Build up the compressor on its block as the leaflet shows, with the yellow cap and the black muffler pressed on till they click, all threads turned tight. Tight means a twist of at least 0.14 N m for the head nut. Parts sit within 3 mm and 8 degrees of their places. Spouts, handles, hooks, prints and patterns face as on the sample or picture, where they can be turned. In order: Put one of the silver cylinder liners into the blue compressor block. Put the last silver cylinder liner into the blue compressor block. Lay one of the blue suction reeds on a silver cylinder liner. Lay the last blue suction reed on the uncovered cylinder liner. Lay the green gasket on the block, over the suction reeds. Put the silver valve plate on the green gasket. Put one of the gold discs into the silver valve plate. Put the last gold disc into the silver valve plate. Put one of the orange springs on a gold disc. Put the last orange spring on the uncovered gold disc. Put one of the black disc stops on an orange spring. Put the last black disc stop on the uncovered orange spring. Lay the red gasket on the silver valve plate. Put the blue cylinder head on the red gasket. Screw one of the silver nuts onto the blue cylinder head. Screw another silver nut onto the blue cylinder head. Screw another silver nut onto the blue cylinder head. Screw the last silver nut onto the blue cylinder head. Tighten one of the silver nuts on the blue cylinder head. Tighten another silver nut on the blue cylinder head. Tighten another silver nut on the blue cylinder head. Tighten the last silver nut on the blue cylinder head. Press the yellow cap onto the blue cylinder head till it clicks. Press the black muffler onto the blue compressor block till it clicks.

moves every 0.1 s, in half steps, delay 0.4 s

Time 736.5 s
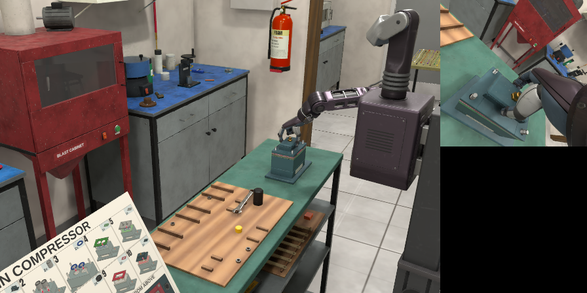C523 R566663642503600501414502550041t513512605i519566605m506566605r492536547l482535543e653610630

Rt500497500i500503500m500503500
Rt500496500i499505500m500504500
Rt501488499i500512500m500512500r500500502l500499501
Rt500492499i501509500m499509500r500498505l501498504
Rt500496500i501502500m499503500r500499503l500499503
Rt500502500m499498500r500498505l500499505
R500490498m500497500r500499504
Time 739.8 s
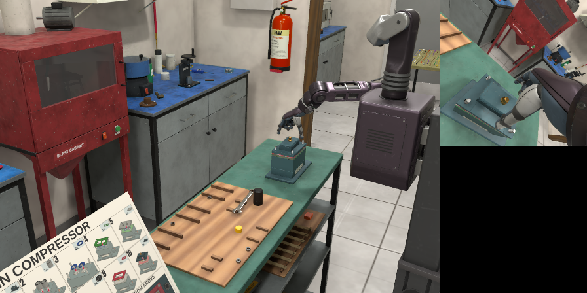C523 R566654643503600501414502550060t512490603i513588604m505537568r492534555l482533550e653608630

R489478489t500511498i499484492
R472476478t500512494i500483488
R445498458t500512488i501488488
R422524441t500511489i501490494
R411538432t501512492i501490498
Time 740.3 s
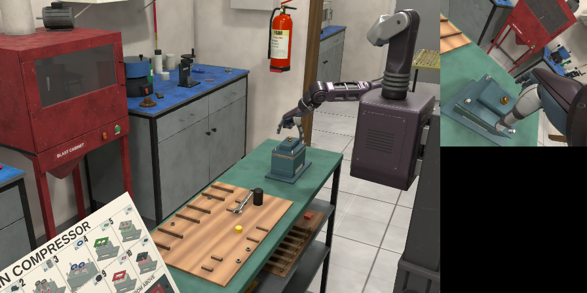C523 R566654643503600501414502550058t513491604i513587604m505537562r492534555l482533550e653608630

R409540430498500502500t501511496
R409540428i501495500e401538495
R411540428t500503499i500496500e399520491
R411538428e395504487
R409538428t500501500e394506479
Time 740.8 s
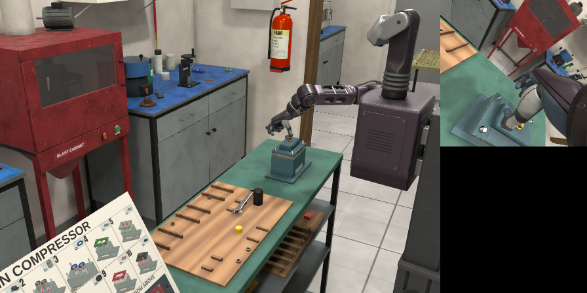C523 R550656630503600501414502550024t513513591i514562592m505537562r492534555l482533550e633616632

R411538430t501503500e398512471
R411538430t500501500i500499500e399510463
R411538430500500502500t500504499i501495498m500500499r500500499l500500499e403512454
R411538430t500500501i500499500m500499500r500500501l501500500e408520444
R411538428t500501500i500501500l501500500e413526436
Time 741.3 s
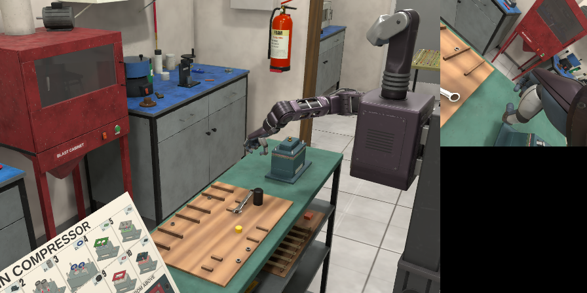C523 R527666613502600500413502550016t514518590i514557592m505537562r492534555l482533550e607620628

R413538430m500500501r500500501e419524429
R417536433498500502500e423522425
R426532441
R445524456
R466514470
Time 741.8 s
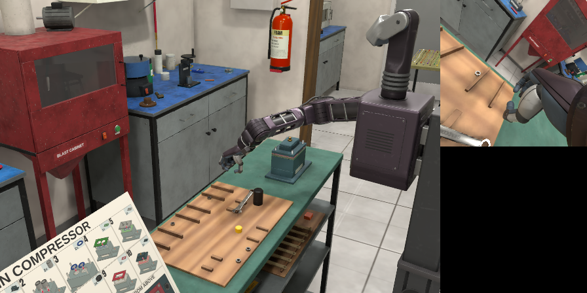C523 R504676596502600500413501550012t514521590i514556591m505536562r492534556l483533550e583625613

hold
R498502496
hold
hold
hold
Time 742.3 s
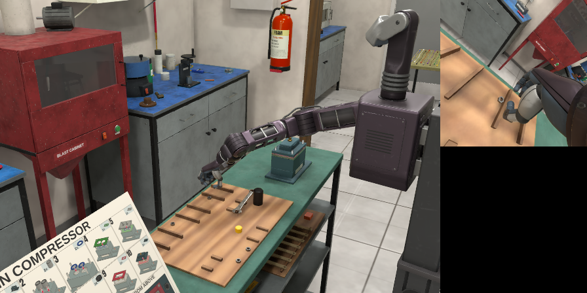C523 R490683585501600500413501550013t514521590i514557591m505536563r492534556l483533550e572627600

hold
R502498498
hold
R502498498
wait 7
R502518500
R500538502
R500544502
R500538500
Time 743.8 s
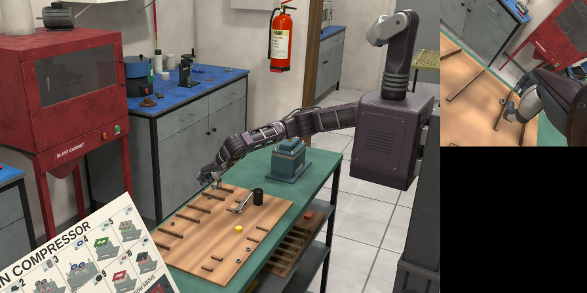C523 R490683585501600499413501550013t514521590i514557591m505536563r492534556l483533550e572628600

R502532498
R502526498
R502514498
hold
hold
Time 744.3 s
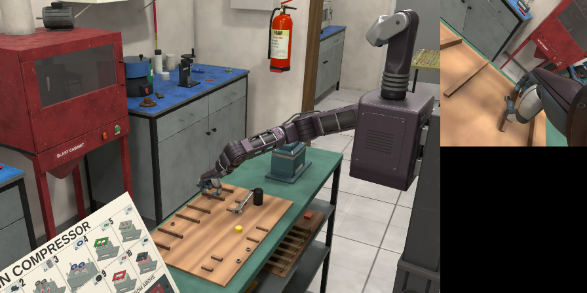C523 R490691586501600499414501550013t514521590i514557591m505536563r492534556l483533550e572632597

Rt500505501i500496501
hold
Rt500504500i500496501
Rt500503499i501495500
Ri500495500
Rt499502500i500495500
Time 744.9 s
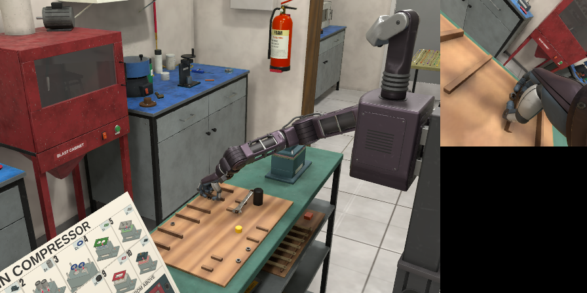C523 R490694585501600500414501550010t515523591i514555591m505536563r492534556l483533550e572633597

Rt499497500i500498500
Rt499500499i500499499m500500499r500500499
Rt500503498i501497498m500500497r500500497l500500498
hold
R500500498t500504499m500500497l500500498
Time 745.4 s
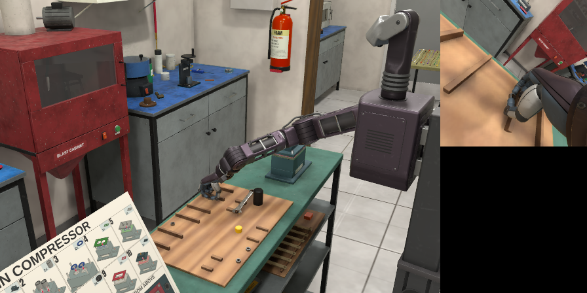C523 R490694586501600500414501550004t515526591i515550591m505536563r492534556l483533550e572633597

Rm500500497r500500498l500500498
Ri500497500r500500498l500500498
Rm500500497r500500498
R502488498t500502499i500499500r500500498l500501498
R504466500i500498500r500501499l500501499
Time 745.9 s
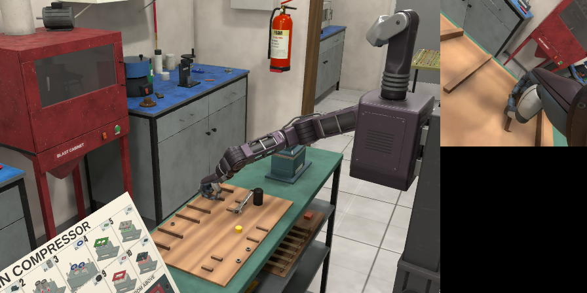C523 R490694586501600500414501550003t516527590i516549590m505537560r492534553l482533548e572633597

R515452513502496500500e510472535
R534450530500490500500i500498499m500500501e530470558
R554458551500484500500t500502500e555472576
R571460565500480500500e574474585
R577462575500478500500e584470585
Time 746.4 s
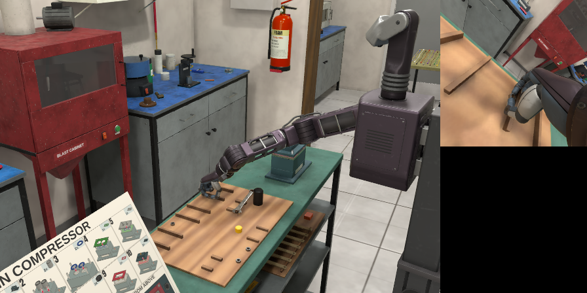C523 R490690586501600500413501550003t515527590i515549592m505537556r492534550l482534545e573631600

R581462575500476498500t500503499i501497499
R579462573500476498500t500504499i501496499
R579462573500476500500m500500499r500501499
R579462575500476500500t500505498i500495498m500501499l500500499
R579462575500476498500m500501498r500501498
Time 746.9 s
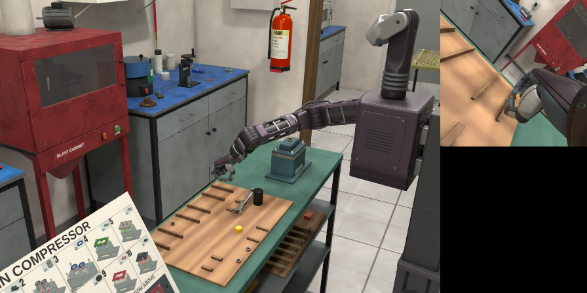C523 R505680601500600500407500536003t515527590i515549591m505537557r492534550l482534545e591623620

R579462575500476498500
R577462573500476500500l500501499e588458524
R577462575500478500500
R579462575500478500500t501503499i501496498
R581466575500476498500i501497498m500500501r500500501l500499501
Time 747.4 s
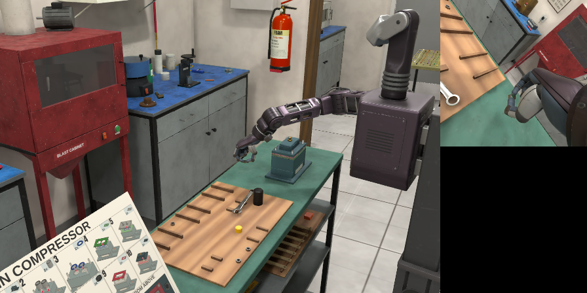C523 R526670620501600501401501516003t515527590i515549592m505537555r492535549l482534545e615615631

R581472575500474498500m500499502
R579478575500474498500t500503499r500499502l501499502
R581482577500476500500
R577488573500476500500
R571496567500478500500
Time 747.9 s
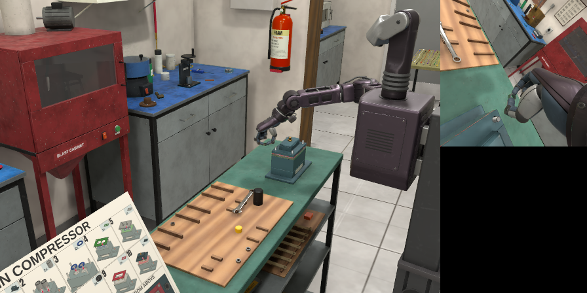C523 R546662639501600500400501496003t515527591i516549592m505537555r492536549l482534544e635608633

R551508549502482500500
R526522524
R508524505
R500514498500500498500
hold
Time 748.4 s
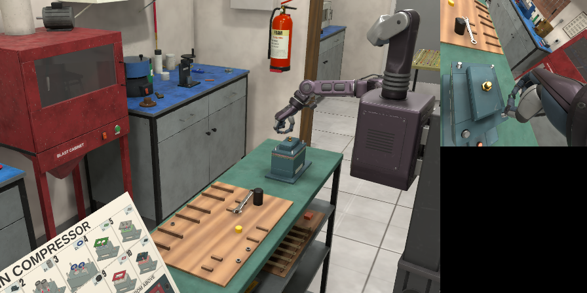C523 R565659658500600500403500477003t515527591i516549592m505537556r492535551l482534546e643607632

hold
hold
hold
hold
R498498496
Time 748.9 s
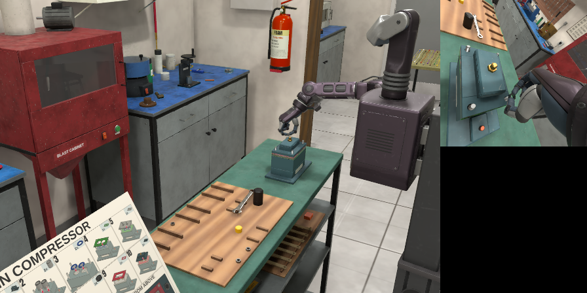C523 R567663660501600500403501474003t515527591i516549592m505537556r492535551l482534546e643609632

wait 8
R500502498
R498506498
R496508498
R494510498
R496510498
R498512498
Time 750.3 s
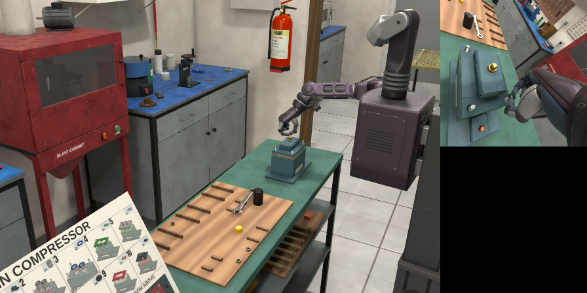C523 R566663660501600500403501474003t515527591i516549592m505537556r492535551l482534546e642609632

R500510498
R500510498
hold
hold
hold
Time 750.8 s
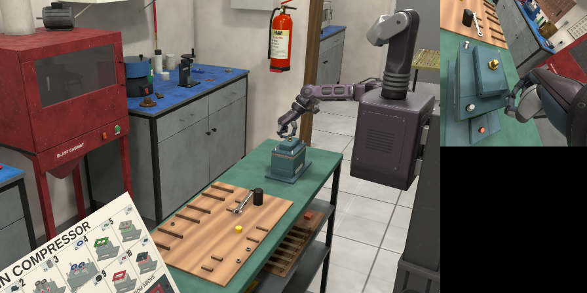C523 R566666660501600500403501474003t515527591i516549592m505537556r492535551l482534546e641610632

R503498492t500502499i500498499
R507496487t500501500i500499500
R513498491t500498500i500502500
R516498503t500497500i500502500e510492499
R511500517t500498500i500501499
R502500526
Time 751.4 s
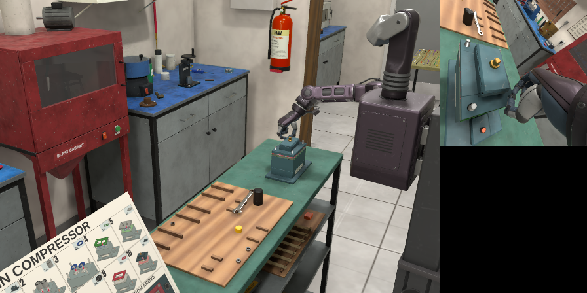C523 R566666659501600500403501474003t515527591i515549592m505537556r492535551l482534546e642610632

R491502521500500500500
R483500509i501495498
R481500491i501495498
R482498475i500500499m500500501r500500501l500500501
R492498468t500501500i499502501m500500504r500500502
